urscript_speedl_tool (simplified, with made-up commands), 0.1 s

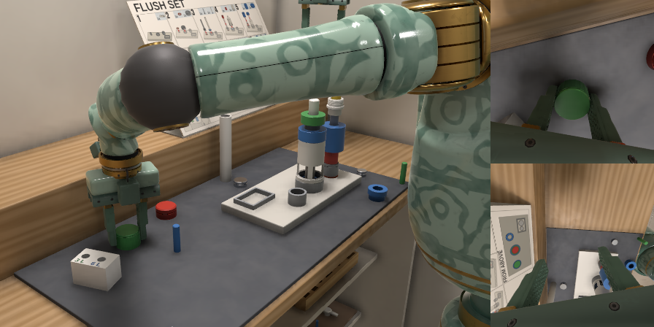R 183 184 1250, 0 100 0, 93 -1 -36, 68. L -200 455 788, -1 100 0, 90 1 44, 41. Base. Camera 483, 0 38 93, 100 -1 0

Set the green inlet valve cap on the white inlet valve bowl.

right: speedl(in_tool([0.000, 0.000, 0.000, 0.00, 0.00, 0.00]), a=5)
right: rq_move(97)
left: speedl(in_tool([0.000, 0.000, 0.000, 0.04, 0.02, 0.00]), a=5)
left: rq_move(184)
set_base([0.000, 0.000, 0.00])
